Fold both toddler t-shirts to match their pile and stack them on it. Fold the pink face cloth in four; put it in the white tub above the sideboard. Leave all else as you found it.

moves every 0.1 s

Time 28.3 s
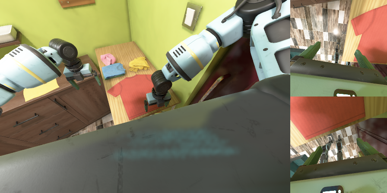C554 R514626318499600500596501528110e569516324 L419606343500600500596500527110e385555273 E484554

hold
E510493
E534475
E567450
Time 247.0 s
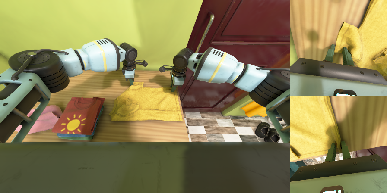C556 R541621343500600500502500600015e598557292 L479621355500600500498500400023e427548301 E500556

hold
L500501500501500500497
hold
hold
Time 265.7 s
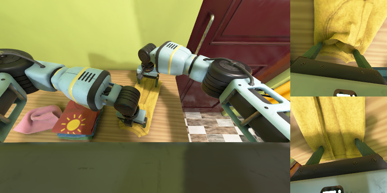C556 R501620352501600500403501523100e559555301 L486620288499600500597500476100e412546298 E500556

R483501503500488501500 L511501497500488500500
R484501502500489501500 L510501498500489499500
R486501502500490500500 L509501499500490500500
R487501501501491500500 L508501500500491500500
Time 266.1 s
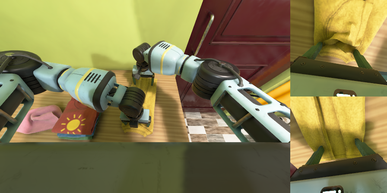C556 R495620353500600500400500507100e551555300 L490620287500600500600500492100e415547299 E500556

R489501501501493500500 L508501500500492500500
R493501501500496500500 L505501500500495500500
hold
hold
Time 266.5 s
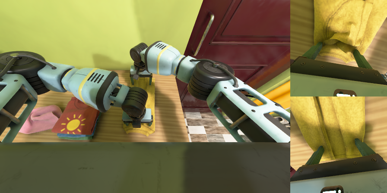C556 R493620353500600500400500502100e547555299 L491620287500600500600500497100e417548300 E500556

hold
R500492500 L500488500
R500484500500501500500 L500476500
R500480500500502500500 L500475501500502500500
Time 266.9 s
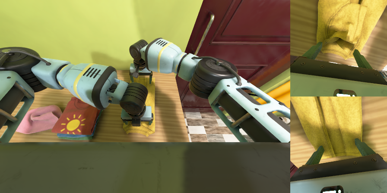C556 R493616353500600500400500503100e548553299 L492614287500600500600500497100e417545299 E500556

R500482500500503500500 L499481501500505500500
R501485501500505500500 L498487503500508500500e497488499
R501491500500506500500 L497491506500510500500
R501496500500505500500 L498496504500507500500
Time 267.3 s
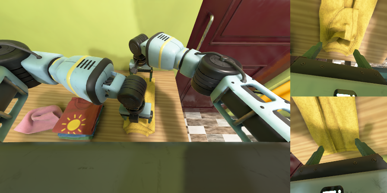C556 R493611354500600500401500510100e549550300 L491609289500600500599500485100e415541299 E500556

L499499501
hold
hold
R502497500500505500460 L496497506500506500460
R505495500500510500460 L492494513500512500460
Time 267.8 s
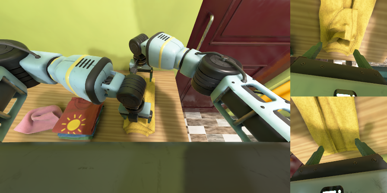C556 R493611353500600500401500514100e549550300 L490609289500600500598500481096e414541299 E500556

R508495500500513500460 L489493519500515500460
R510496500500514500460 L488494522500516500460
R513495501500515500469e515495503 L487494525500516500473
R514496501500515500500e516494502 L486495528500517500500
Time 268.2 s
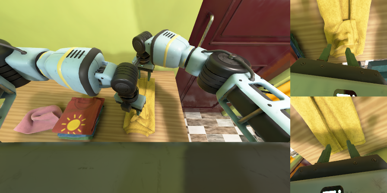C556 R497608353500600500406500534043e554549301 L485605299500600500591500459040e408539297 E500556

R516497500500515500500 L486496530500517500500
R516496501500515500500 L487497531500517500500
R516498501500516500500 L488499530500518501500
R515499501500516500500 L490500528500518500500e498497499
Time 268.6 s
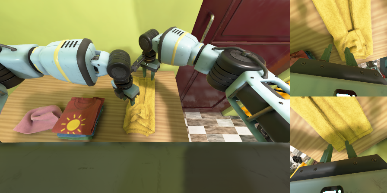C556 R504607354500600500415500552040e561548301 L480604310500600500579500439040e404538296 E500556

R514499501500516500500 L493500527500518500500
R512499502500517500500 L494500528500517500500
R509500503500518500500 L495501528500517500500
R507501503500518500500 L495502528500517500500
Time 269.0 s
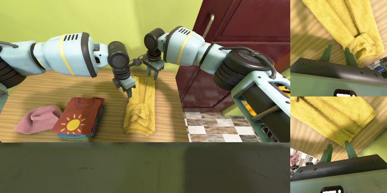C556 R509606355500600500433500574040e566548301 L476604324500600499558499419040e405538296 E500556

R507501504500519500500 L495502528501517500500
R507501505500519500500 L495502528501516500500
R506502506500518500500 L496502528500516500500
R505503507500518500500 L497503528500516500500
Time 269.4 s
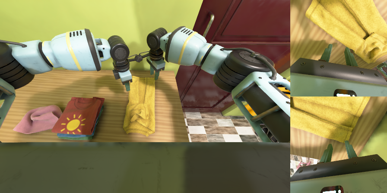C556 R512607357500600500457500590040e566549301 L474605336500600499536499407040e408540297 E500556

R504504507500517500500e497498500 L498503527501515500500e513500504
R504504506500516500500 L499503527501514500500
R503502506500516500500 L500502526500513500500
R501504506500515500500 L500505525500512500500
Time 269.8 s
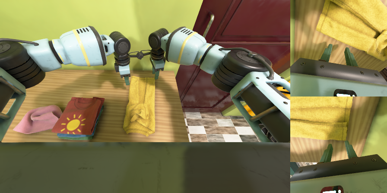C556 R514608360500600500481500598040e565548301 L474606348500600499516499401040e415541299 E500556

R499506507500512500500 L502508524501509500500
R497508506500508500500 L504512523501507500500
R495509506501506500500 L506513522501506500500
R494511506501506500500 L507515521500506500500
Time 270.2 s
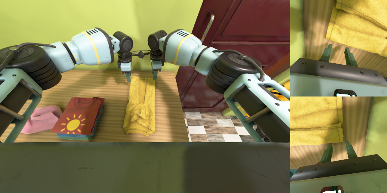C556 R513612362500600500495500600040e560550301 L476611358500600500504500400040e424545301 E500556

R494512506500506500500 L508515518500505500500
R494511505500505500500 L507513516501504500500
R496506503 L504508510
hold
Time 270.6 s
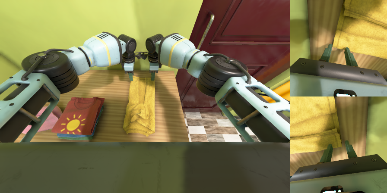C556 R511616364500600500502500600040e554552300 L478616364500600500498500400040e435549301 E500556

R500500500 L500500500500500500500
hold
hold
R501502499499500500500 L501503502499500500500
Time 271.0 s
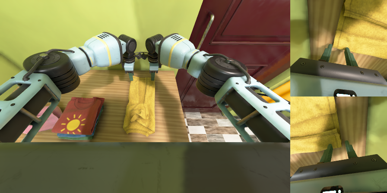C556 R511616364500600500502500600040e554553300 L478616364500600500498500400040e435549301 E500556

R501505498498500500500 L502505504498500500500
R501507498497500500500 L503507503497500500500
R501508499497500500500 L501508502498500501500
R500509499498500500500 L500509501498500501500
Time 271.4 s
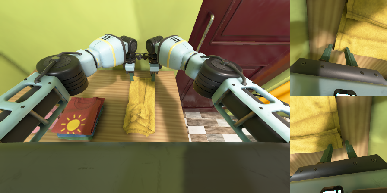C556 R511619364500600496502504600040e551554300 L479619366500600496498496400040e441552301 E500556

R500508499498500500500 L500508500
R500505500 L500505500499500500500
L500502500
hold
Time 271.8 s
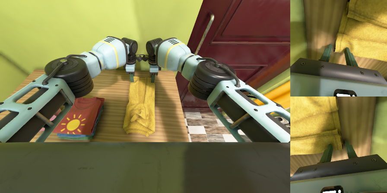C556 R511621363500600494502506600040e548555299 L479621366500600495498495400040e445553301 E500556

hold
hold
R500501500
L500502500
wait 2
R500501501500500500487 L500501500500500500487
hold
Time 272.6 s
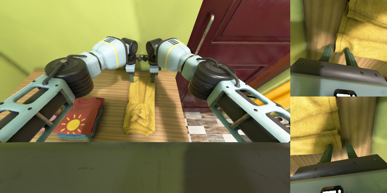C556 R511621363500600494502506600040e548555299 L479621366500600495498495400039e445553301 E500556

hold
R500500500 L500502501501500500497
hold
L499502501500500500500
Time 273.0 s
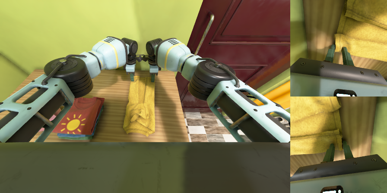C556 R511621363500600494502506600027e548555299 L479621366500600495498495400025e444553301 E500556

hold
L500502501
hold
L500502501501500500503
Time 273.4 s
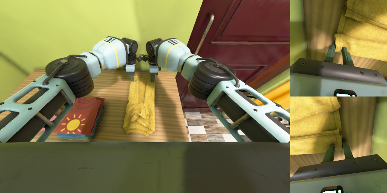C556 R511621363500600494502506600027e548555299 L479621366500600494498494400025e445553301 E500556

hold
L499502500500500500500
L499502500500500500497
hold
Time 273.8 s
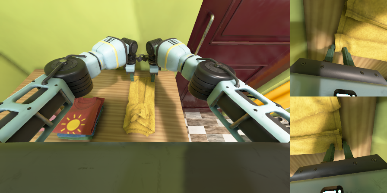C556 R511621363500600494502506600027e548555299 L479621366500600495498495400025e444553301 E500556

hold
L500502501
hold
hold
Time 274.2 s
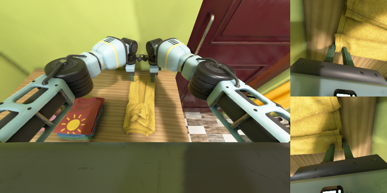C556 R511621363500600494502506600027e548555299 L479621366500600495498495400025e445553301 E500556

L500502501500500500503
hold
hold
L499502500500500500497
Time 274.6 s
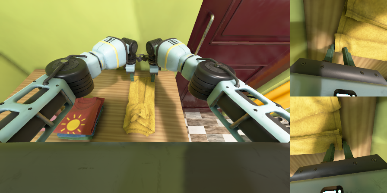C556 R511621363500600494502506600027e548555299 L479621366500600494498494400028e445553301 E500556

hold
hold
hold
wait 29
R500500501500500500490 L500502500501500501490
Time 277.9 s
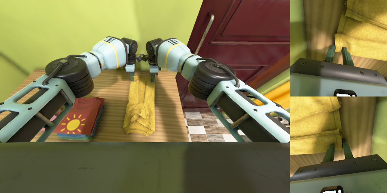C556 R511621363500600494502506600026e548555299 L479621366500600494497494400025e445553301 E500556

R500500501500500500490
R500501500500500500496
R500501500 L499502501500500500497
hold
